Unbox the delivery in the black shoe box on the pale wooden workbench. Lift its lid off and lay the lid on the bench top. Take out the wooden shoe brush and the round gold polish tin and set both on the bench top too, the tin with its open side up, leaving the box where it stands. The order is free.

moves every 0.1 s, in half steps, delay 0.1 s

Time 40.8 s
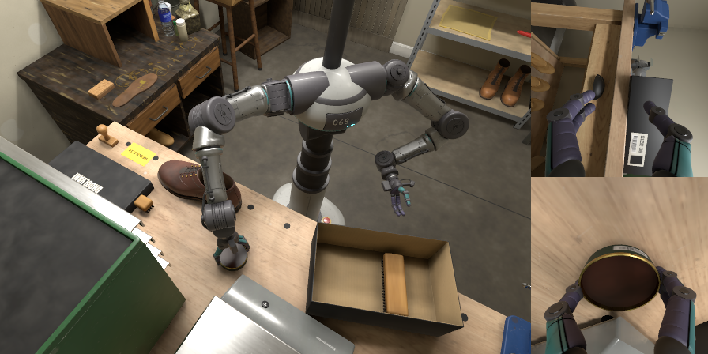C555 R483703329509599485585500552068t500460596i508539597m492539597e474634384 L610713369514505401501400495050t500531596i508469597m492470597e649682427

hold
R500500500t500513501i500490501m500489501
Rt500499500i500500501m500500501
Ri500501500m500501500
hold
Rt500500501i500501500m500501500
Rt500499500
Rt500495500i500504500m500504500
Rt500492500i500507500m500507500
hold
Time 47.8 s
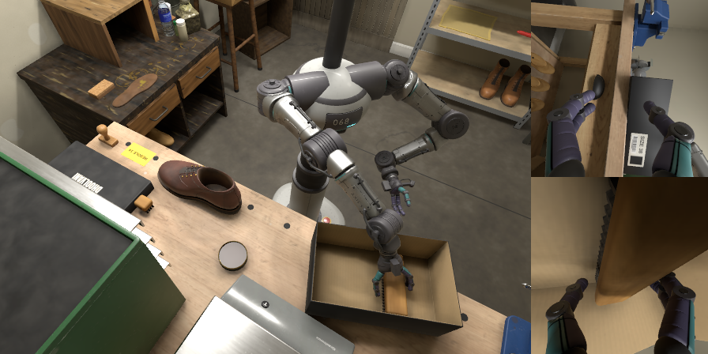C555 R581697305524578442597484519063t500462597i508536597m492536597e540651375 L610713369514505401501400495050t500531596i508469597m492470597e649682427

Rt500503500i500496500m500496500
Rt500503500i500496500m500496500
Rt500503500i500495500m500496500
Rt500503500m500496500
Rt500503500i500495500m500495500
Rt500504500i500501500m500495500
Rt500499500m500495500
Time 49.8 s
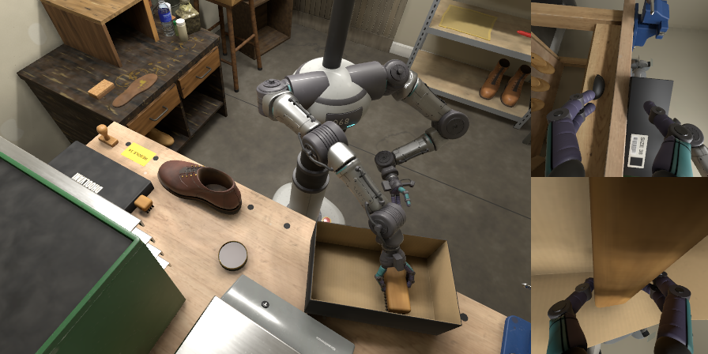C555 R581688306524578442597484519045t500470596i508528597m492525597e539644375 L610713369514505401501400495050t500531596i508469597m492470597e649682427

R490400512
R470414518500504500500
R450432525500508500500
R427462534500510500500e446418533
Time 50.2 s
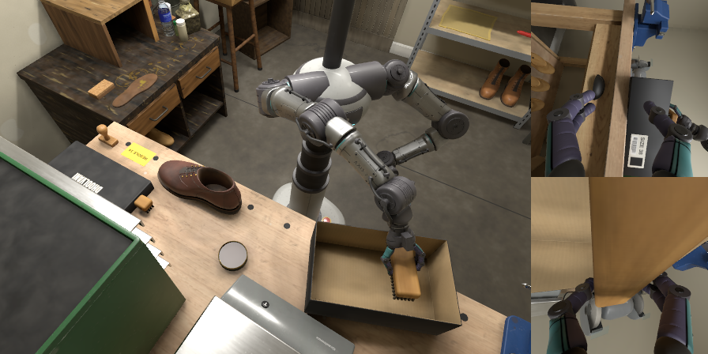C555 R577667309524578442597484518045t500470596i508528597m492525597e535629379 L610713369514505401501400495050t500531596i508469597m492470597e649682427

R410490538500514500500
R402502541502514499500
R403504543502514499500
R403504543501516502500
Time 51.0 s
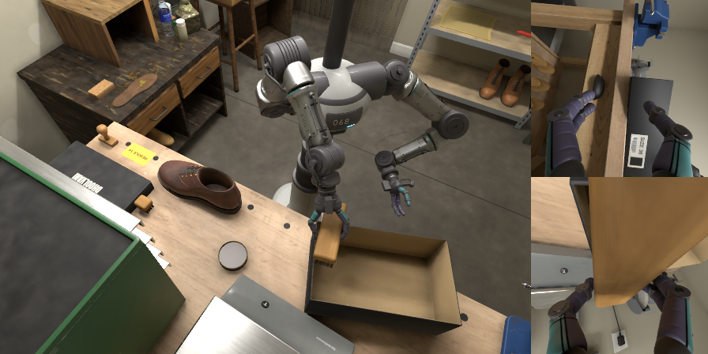C555 R537663326511578438599483497045t500470596i508528597m492525597e514604398 L610713369514505401501400495050t500531596i508469597m492470597e649682427

R406508540503516501500
R417526535500512500500
R431548528500510500500
R460570517
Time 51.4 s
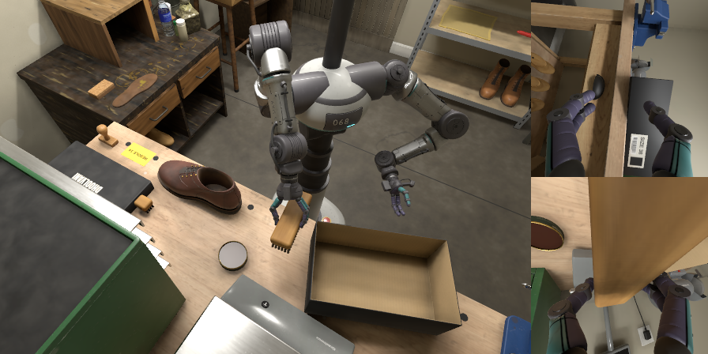C555 R517667334505578438598483487045t500470596i508528597m492525597e507600405 L610713369514505401501400495050t500531596i508469597m492470597e649682427

R483584506
R496590501500502500500
R500586500
R501566502
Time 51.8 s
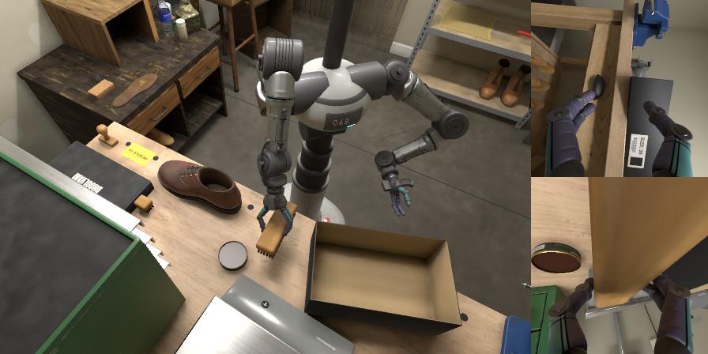C555 R511684337503578438597483483045t500470596i508528597m492525597e515605395 L610713369514505401501400495050t500531596i508469597m492470597e649682427

R501544502
R500530500
R500524500
hold
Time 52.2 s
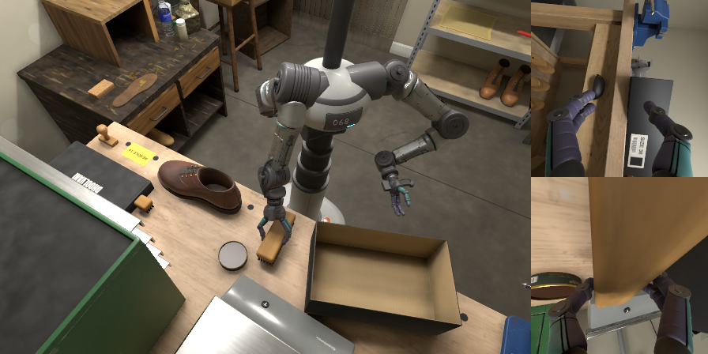C555 R511696337503578438597483483045t500470596i508528597m492525597e521613386 L610713369514505401501400495050t500531596i508469597m492470597e649682427

R500502500
hold
hold
Rt500513498i500490499m500490498
Rt500501500i500500501m500499500
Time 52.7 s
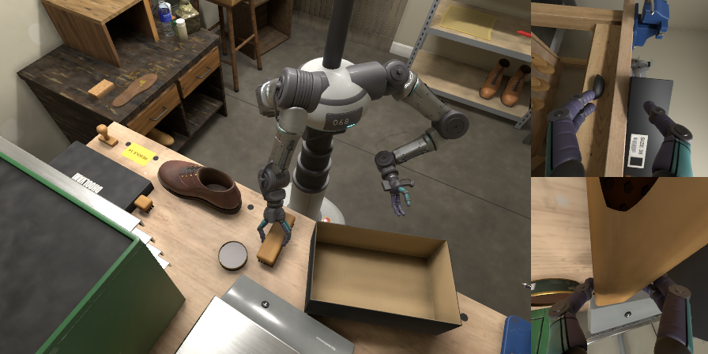C555 R511698337503578438597483483045t500470596i508528596m492525597e522614385 L610713369514505401501400495050t500531596i508469597m492470597e649682427

Rt500499500i500501500m500501500
hold
Rt500499500i500501500m500501500
Ri500501500
Rt500496500i500505500m500505500
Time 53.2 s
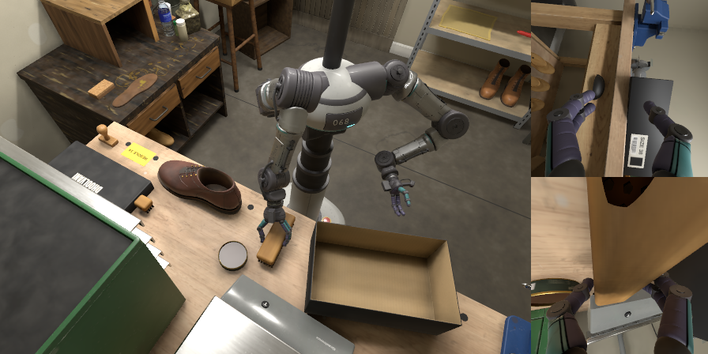C555 R511698337503578438597483483050t500467596i508530597m492527597e522614385 L610713369514505401501400495050t500531596i508469597m492470597e649682427

Rt500493500i500508500m500510500
Rt500490500i500510500m500513500
Ri500509500m500511500
Rt500496500i500505500
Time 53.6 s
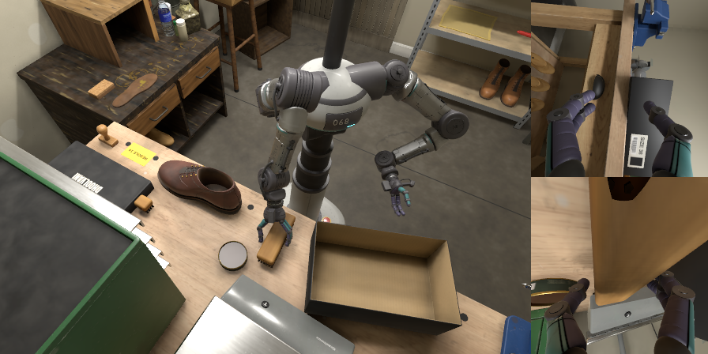C555 R511698337503578438597483483065t500461596i508537597m492536597e522614385 L610713369514505401501400495050t500531596i508469597m492470597e649682427

hold
hold
hold
Re513504500
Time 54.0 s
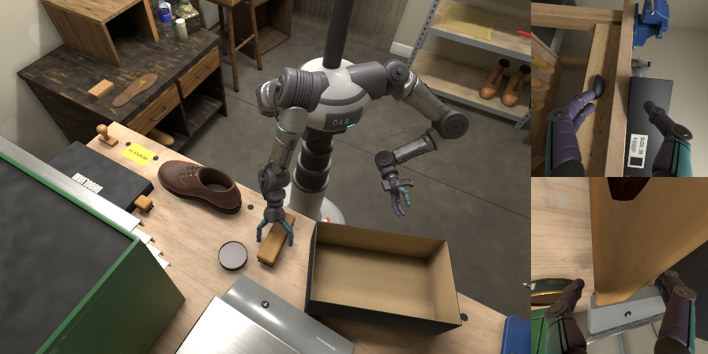C555 R511698337503578438597483483074t500457596i508542597m492542597e522614385 L610713369514505401501400495050t500531596i508469597m492470597e649682427

Re532510501
R500500500e548516501
Re552522502
Re555528503
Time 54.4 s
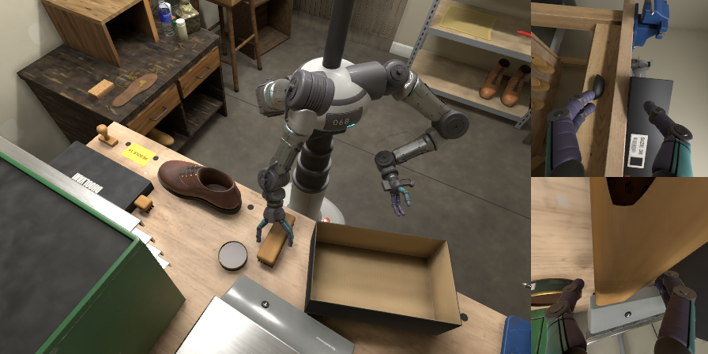C555 R511698337503578438597483483074t500457596i508542597m492542597e528616385 L610713369514505401501400495050t500531596i508469597m492470597e649682427

R501490502e542518510
R500470504e510484520
R500452504498500501500e484458532
R500444506e474450540
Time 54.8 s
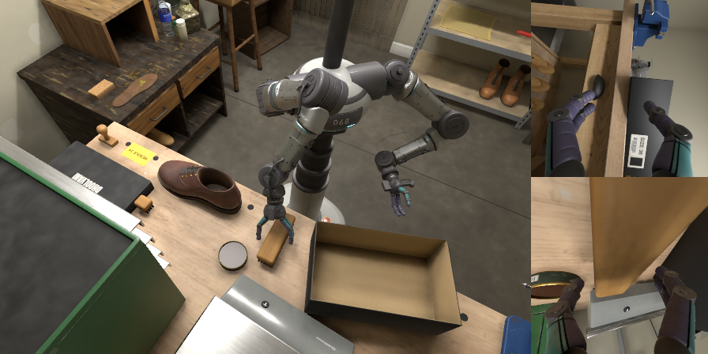C555 R511693337503578438597483483074t500457596i508542597m492542597e535618388 L610713369514505401501400495050t500531596i508469597m492470597e649682427

R500434506e463446550
R500422504502500499500e437438560
R501418502e413440563
R499428498e447462552
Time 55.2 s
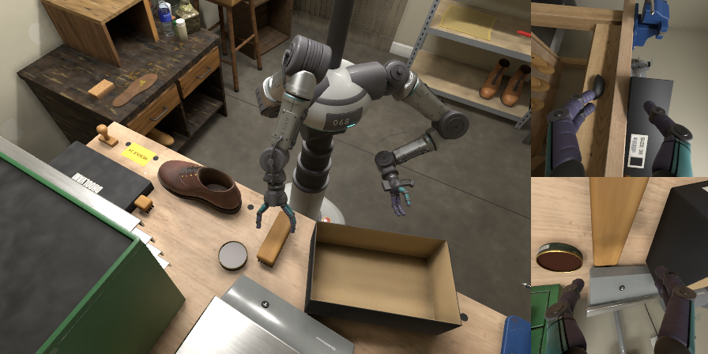C555 R511678338503579438597483483074t500457596i508542597m492542597e526606399 L610713369514505401501400495050t500531596i508469597m492470597e649682427

R499440496498500501500
R500448500
R501460502
hold
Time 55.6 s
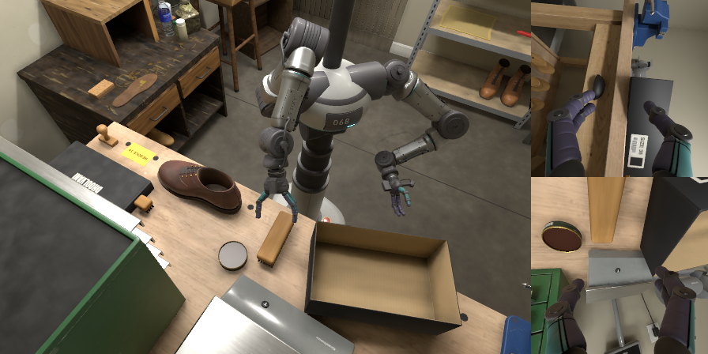C555 R511665338502578438597484483074t500457596i508542597m492542597e526601408 L610714369514505401501400495050t500531596i508469597m492470597e649682427

R500496500
hold
hold
hold
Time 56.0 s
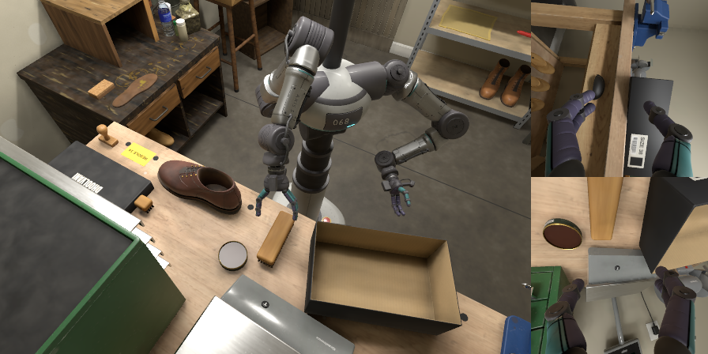C555 R511664338502578438597484483074t500457596i508542597m492542597e528602409 L610713369514505401501400495050t500531596i508469597m492470597e649682427

hold
hold
hold
hold
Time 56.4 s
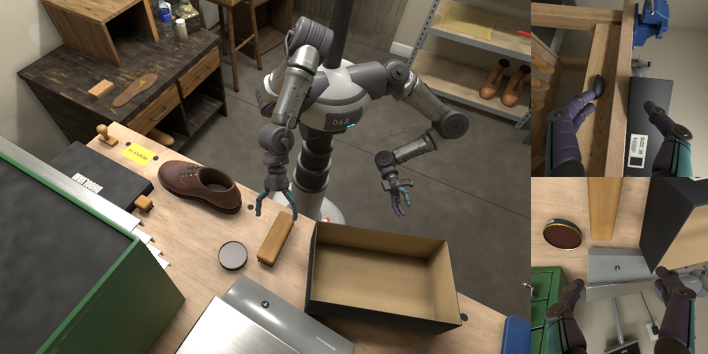C555 R511664338502578438597484483074t500457596i508542597m492542597e528602409 L610713369514505401501400495050t500531596i508469597m492470597e649682427

hold
hold
hold
hold
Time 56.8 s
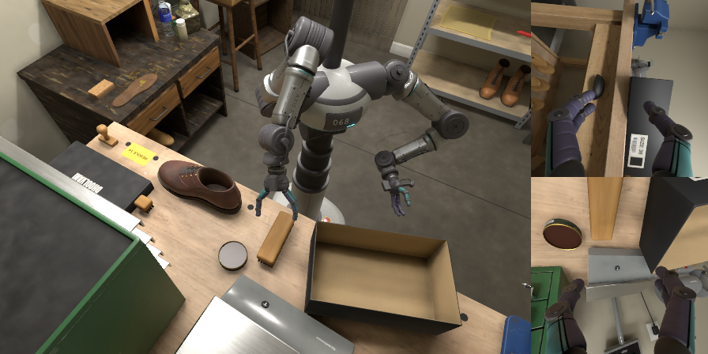C555 R511664338503578438597484483074t500457596i508542597m492542597e528602409 L610713369514505401501400495050t500531596i508469597m492470597e649682427

done
